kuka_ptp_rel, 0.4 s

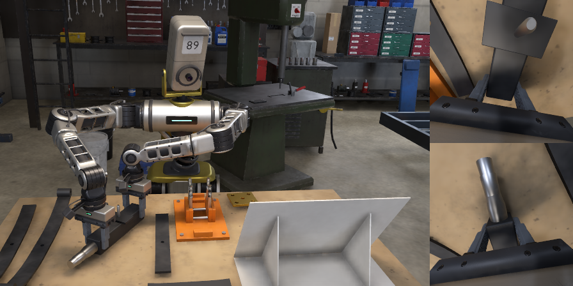R joints 101 37 -118 77 -76 72 62, 532 -249 36, -1 0 -100, -45 -89 0, 50. L joints 91 -15 -101 75 -85 80 -118, 354 -158 37, -1 1 -100, -46 -89 0, 50. Torso joints 390. Base. Camera 1590 1 720, -94 8 -33, 7 100 3

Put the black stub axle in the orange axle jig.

R: PTP_REL {A1 7.88, A2 -1.40, A3 1.53, A4 2.25, A5 4.11, A6 6.61, A7 0.41}
R: GRIP(39.9)
L: PTP_REL {A1 7.10, A2 4.45, A3 6.73, A4 6.61, A5 5.05, A6 5.66, A7 4.67}
L: GRIP(39.9)
SET_torso({t1 -1.4})
